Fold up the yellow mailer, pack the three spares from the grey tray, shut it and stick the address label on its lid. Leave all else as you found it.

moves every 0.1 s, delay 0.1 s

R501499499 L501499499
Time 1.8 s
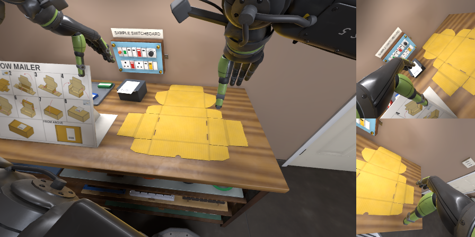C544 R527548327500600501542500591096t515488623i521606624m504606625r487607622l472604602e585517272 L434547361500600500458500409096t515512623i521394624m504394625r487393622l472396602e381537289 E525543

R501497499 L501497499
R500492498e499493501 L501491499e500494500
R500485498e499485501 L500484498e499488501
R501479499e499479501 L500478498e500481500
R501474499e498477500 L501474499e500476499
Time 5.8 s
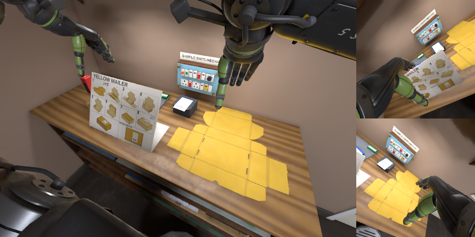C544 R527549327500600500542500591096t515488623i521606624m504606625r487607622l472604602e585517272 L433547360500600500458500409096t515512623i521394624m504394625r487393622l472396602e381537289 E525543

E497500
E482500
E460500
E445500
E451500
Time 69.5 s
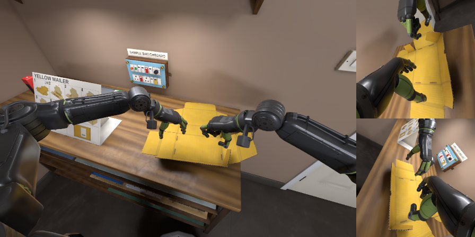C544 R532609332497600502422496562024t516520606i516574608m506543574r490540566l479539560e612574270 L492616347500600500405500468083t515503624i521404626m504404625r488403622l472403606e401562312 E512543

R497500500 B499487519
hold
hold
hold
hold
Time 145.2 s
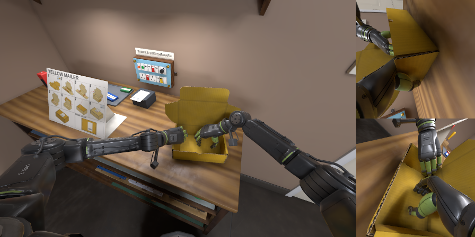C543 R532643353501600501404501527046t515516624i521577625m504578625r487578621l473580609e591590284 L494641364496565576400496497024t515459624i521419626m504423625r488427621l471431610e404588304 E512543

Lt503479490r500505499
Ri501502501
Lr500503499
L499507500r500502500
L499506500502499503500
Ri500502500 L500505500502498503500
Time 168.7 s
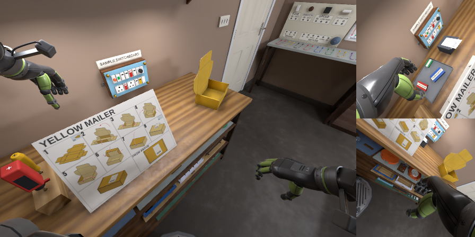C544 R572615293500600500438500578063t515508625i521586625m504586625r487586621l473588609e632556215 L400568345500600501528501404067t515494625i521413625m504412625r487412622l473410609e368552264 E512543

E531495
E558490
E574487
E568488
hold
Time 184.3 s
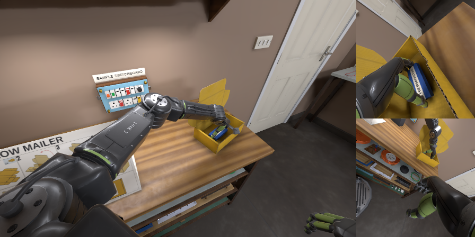C540 R589616264500600500468500595063t515508625i521586625m504586625r487586621l473588609e618557169 L555644388489599513425500434096t515515622i521394624m504395626r487396622l472399604e478565336 E531540

hold
R499499500
hold
Lt499486504i501509503m500504500r500504501
Lt500495501i500503501m500501500r500501500
Lt500501500i500499499m500499499r500499500l500499500
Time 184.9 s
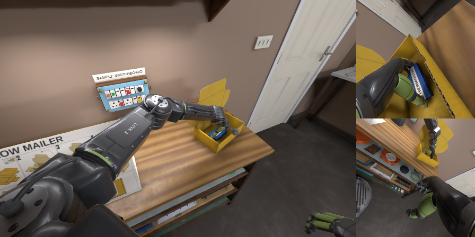C540 R589616264500600500468500595063t515508625i521586625m504586625r487586621l473588609e618557169 L555645388488598513425500434096t515515622i521394624m504395626r487396622l472399604e479565336 E531540

Lt500502500i499496498m500496499r500496500l500497498
Lt500503499i500495497m500495497r500494499l499494496
Lt500508494i500489493m500489494r500490495l501493495
Lt500506496i500493496m500493496l500493495
Lt500503498i500498499l500494496
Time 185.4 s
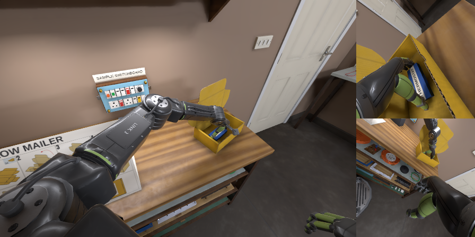C540 R589616264500600500468500595063t515508625i521586625m504586625r487586621l473588609e618557169 L555645388489598513425500434096t515521619i521388620m504389622r487390620l472397603e479565336 E531540

Lt500498501
hold
Ll500496497
Lt500499500
Ll499497497
Ll499497498
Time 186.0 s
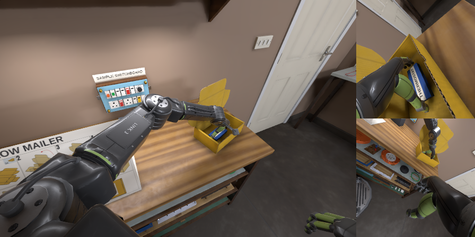C540 R589616264500600500468500595063t515508625i521586625m504586625r487586621l473588609e618557169 L555645388489598513425500434096t515522618i521386619m504384620r487385617l473391599e479565336 E531540

L499498499l499497498
L499493499l499497497
L499485499l499497498
L498476499
L498473499
L498481499
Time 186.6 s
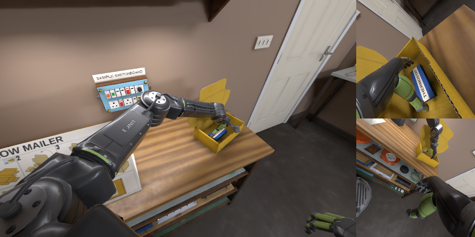C540 R589616264500600500468500595063t515508625i521586625m504586625r487586621l473588609e618557169 L555641388489598513425500434096t515522618i521386619m504384620r487385617l472389597e477562337 E531540

hold
hold
hold
hold
L499481499t500494503i500505503m500505503r500505503l500505503
L499464499t500493504e495479502
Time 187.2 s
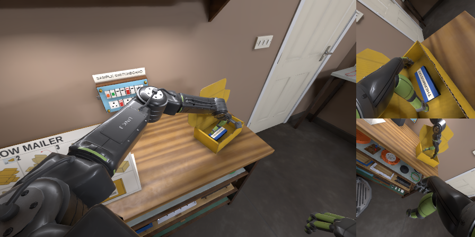C540 R589616264500600500468500595063t515508625i521586625m504586625r487586621l473588609e618557169 L555635388489598513425500434096t515522618i521386619m504384620r487385617l472387596e476559337 E531540

L498457499i500505503m500505503r500505503l500505504e494474501
L497457499500499500500t500498500i500501500m500501500r500503502
L497449498500493500500t500491502i500505502m500504501
L497438496500486500500t500496501i500501500m500501500
L495436494500483500500t500491503i500504502m500502501e505463492
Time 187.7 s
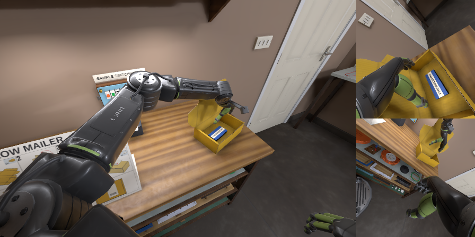C540 R589616264500600500468500595063t515508625i521586625m504586625r487586621l473588609e618557169 L554615388488598513426500433096t515515622i521391622m504390623r487390620l472394601e472547338 E531540

L493436492500482501500t500486504i500506502m500503501
L488437488500482501500t501483504i500508503m500505501
L483440484499482500500t500489502i500506502m500505501
L473452475499482500500t500515496i500494498m500498500e487467490
L464466465500482501500m500496500e477469491
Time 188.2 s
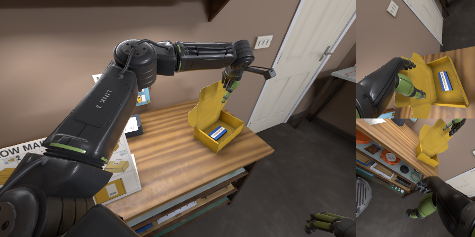C540 R589616264500600500468500595063t515508625i521586625m504586625r487586621l473588609e618557169 L550578383484598508454500411082t515495627i521400626m504396625r487391621l472394601e472527333 E531540

L457481459500482501500e471475494
L456492457500483501500e471482495
L463498464499486501500e477488496
L472501473499489501500e485493497
L484501486
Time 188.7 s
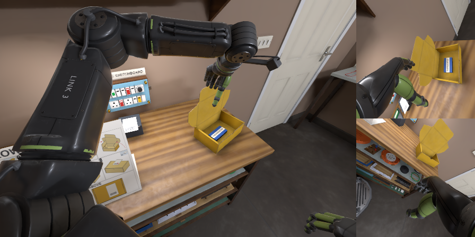C540 R589616264500600500468500595063t515508625i521586625m504586625r487586621l473588609e618557170 L530568362482598503484500401096t515514622i521392623m504392625r487391621l472394601e458515330 E531540

L494501496499498501500
hold
L499500499
hold
hold
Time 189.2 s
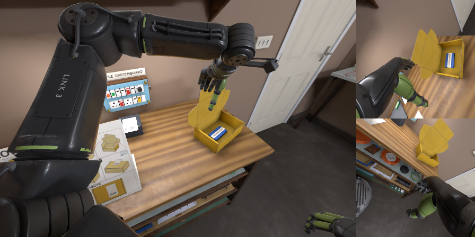C540 R589616264500600500468500595063t515508625i521586625m504586625r487586621l473588609e618557170 L526568358481598501490499401096t515514622i521392623m504392625r487391621l472394601e455514329 E531540

hold
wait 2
B498501500
B492505500
B484512500
B476518500
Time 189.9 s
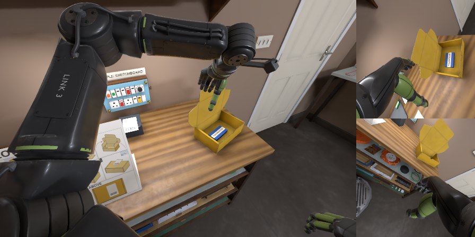C540 R588616264500600500468500595063t515508625i521586625m504586625r487586621l473588609e617557169 L526569358480598501490499401096t515514622i521392623m504392625r487391621l472394601e454514328 E531540

L492498498 B467523500
B460527500
B455531500
B451535500
B448537500
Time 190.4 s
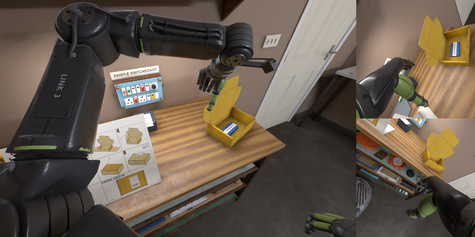C540 R588616264500600500468500595063t515508625i521586625m504586625r487586621l473588609e618557169 L525568358481598501490499401096t515514622i521392623m504392625r487391621l472394601e454514329 E531540

B446538500
B446538500
B447538500
B449536500
B452533500
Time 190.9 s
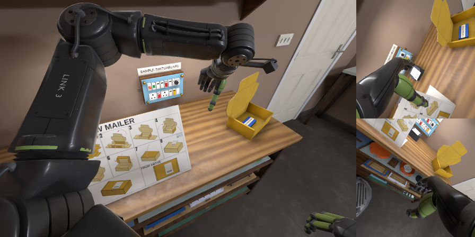C540 R589616264500600500468500595063t515508625i521586625m504586625r487586621l473588609e619557170 L526568358481598501490499401096t515514622i521392623m504392625r487391621l472394601e456514329 E531540

B457530500
B463526499
B471521499
B478515500
B486510501
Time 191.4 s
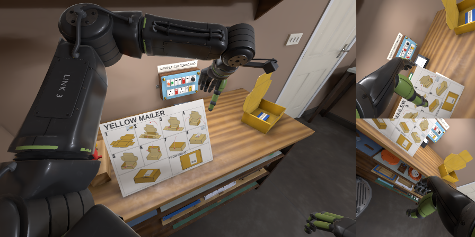C540 R589616264500600500468500595063t515508625i521586625m504586625r487586621l473588609e618558170 L526568359481598502490500401096t515514622i521392623m504392625r487391621l472394601e455514329 E531540

hold
hold
hold
L501499500
hold
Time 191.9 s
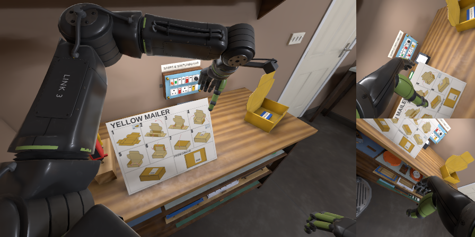C540 R589616264500600500468500595063t515508625i521586625m504586625r487586621l473588609e618558170 L526569358481598501490499401096t515514622i521392623m504392625r487391621l472394601e455514329 E531540

hold
hold
hold
hold
hold
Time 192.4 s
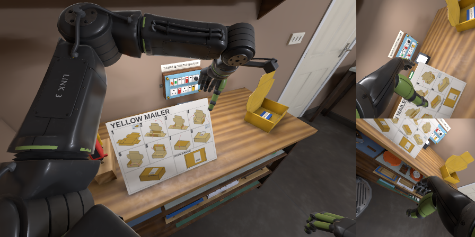C540 R589616264500600500468500595063t515508625i521586625m504586625r487586621l473588609e619557170 L526568358481598501490499401096t515514622i521392623m504392625r487391621l472394601e456514329 E531540

L473499509500496500500
L446499518500492500500
L435499523500491500500e450508499
L436499523500491500500e453508496
L439499522500490500500e456511494
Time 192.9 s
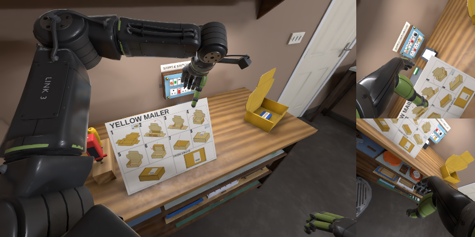C540 R589616264500600500468500595063t515508625i521586625m504586625r487586621l473588609e618557170 L508568365481598500499500400096t515514622i521392623m504392625r487391621l472394601e440516329 E531540

L440499521500490500500e458514493
L440499521500491501500e460516491
L440499522500491501500e463516490
L439500521500490501500e466517489
L439499521500491500500e470517489
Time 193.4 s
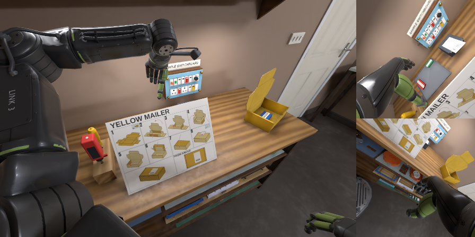C540 R589616264500600500468500595063t515508625i521586625m504586625r487586621l473588609e619557170 L475568377481598496517499401096t515514622i521392623m504392625r487391621l472394601e417524325 E531540

L439499521500491500500e473518489
L440502521500491501500e477517489
L445513520500490501500
L452527517501491500500
L462541514501491501500
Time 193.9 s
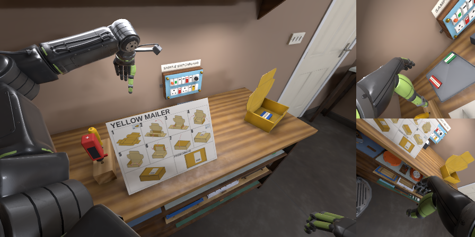C540 R589616264500600500468500595063t515508625i521586625m504586625r487586621l473588609e619558170 L443571389482598492534499406096t515514622i521392623m504392625r487391621l472394601e403534319 E531540

L470552511500490501500e492524499
L476557509500491501500e495525501
L479558508501491501500e498517501
L482559507501491500500e502514504
L484557505501491500500
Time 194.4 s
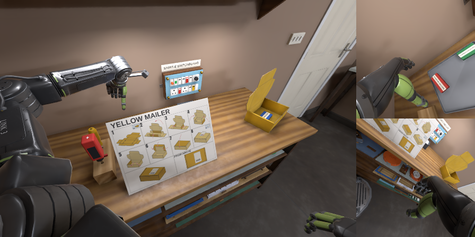C540 R589616264500600500468500595063t515508625i521586625m504586625r487586621l473588609e619558170 L426599395482598489550499413096t515514622i521392623m504392625r487391621l472394601e399546318 E531540

L490548503501492500500
L496536501501494500500
L500519499
hold
hold
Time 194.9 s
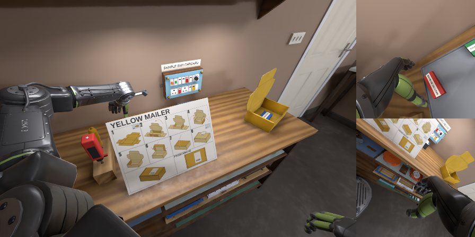C540 R589616264500600500468500595063t515508625i521586625m504586625r487586621l473588609e619557169 L421623397484598487561499420096t515514622i521392623m504392625r487391621l472394601e403551322 E531540

hold
hold
hold
L501498500
L502498500
hold
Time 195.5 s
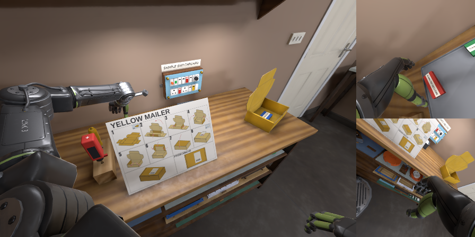C540 R589616264500600500468500595063t515508625i521586625m504586625r487586621l473588609e619557170 L421623397484598487560500420096t515514622i521392623m504392625r487391621l472394601e403551322 E531540

hold
hold
L502510498
L505521497
L506525497e506509506
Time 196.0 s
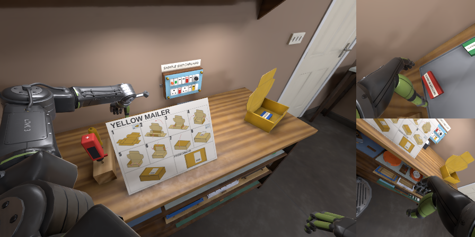C540 R589616264500600500468500595063t515508625i521586625m504586625r487586621l473588609e619558170 L422626397484598487560500420096t515514622i521392623m504392625r487391621l472394601e404551323 E531540

L505525498
L503527499
L501528499
L500522499
L500514499
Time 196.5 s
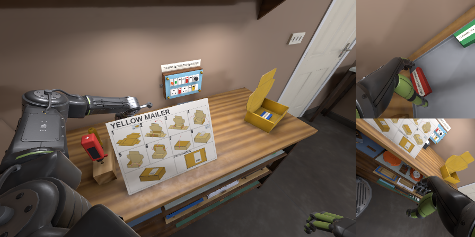C540 R589616264500600500468500595063t515508625i521586625m504586625r487586621l473588609e619558170 L424640396484598487560499420096t515514622i521392623m504392625r487391621l472394601e408556326 E531540

L500506499
hold
hold
Lt500495502i500504502m500506501r500507501l500505503
Lt500489502i500510502m500512500r500513501l500510505
Lt500489502i500510502m500511500
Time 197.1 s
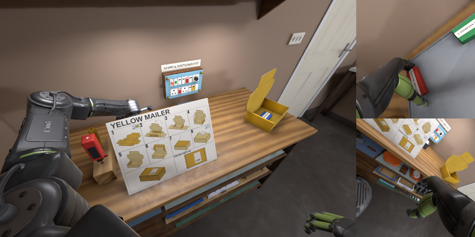C540 R589616264500600500468500595063t515508625i521586625m504586625r487586621l473588609e619558170 L424644396484598487560499420096t515513622i521393623m504393625r487393621l472395602e409558327 E531540

Lt500490501i500510501m500512500r500512500
Lt500499500i500509500m500501500r500512500l500500501
Lt500491502i500504501m500501501r501500500l500504502
Lt499480502i500504501m500502500r501500500
Lt499471502i500506501m500505500r501500500
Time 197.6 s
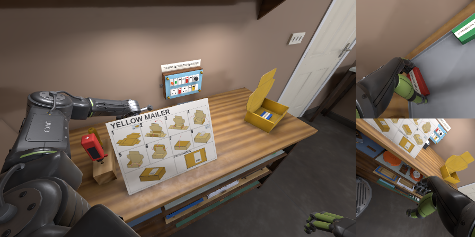C540 R589616264500600500468500595063t515508625i521586625m504586625r487586621l473588609e619558170 L424644396484598487560499420087t516506624i521404625m504404625r487405622l472405607e409558327 E531540

Lt499476502i500510502
Lt500478501i500512502m500508500
Lt500479501
hold
L500498499r500504501
L500492499
L500484499
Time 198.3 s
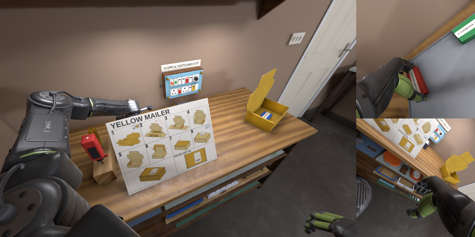C540 R589616264500600500468500595063t515508625i521586625m504586625r487586621l473588609e619558170 L424644396484598487560499420085t516503625i521403625m504403625r488403621l472407608e409558327 E531540

L500472498
L500464498
L500475498
L500491499
hold
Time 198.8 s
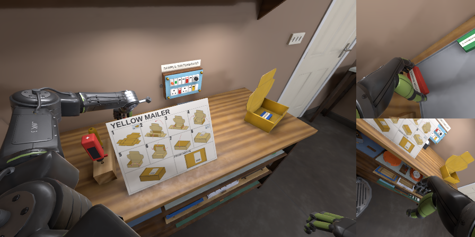C540 R589616264500600500468500595063t515508625i521586625m504586625r487586621l473588609e619558170 L424632396484598487560500420085t516503625i521403626m504403625r487404622l472407608e405555324 E531540

hold
hold
hold
hold
L499498498
hold
